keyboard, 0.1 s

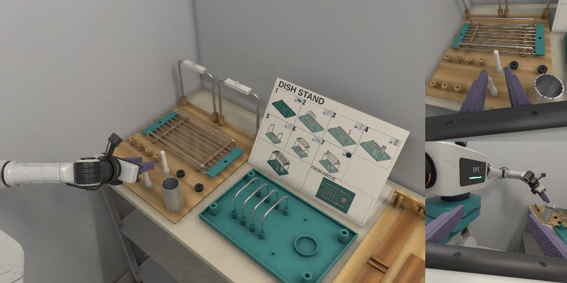R -1 743 143, -81 7 58, 59 2 81, 128. L -260 852 841, 33 63 70, 90 1 -43, 34. Base. Camera 990, -4 68 73, 100 7 0

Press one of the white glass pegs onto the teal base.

L> a6 f3 w2
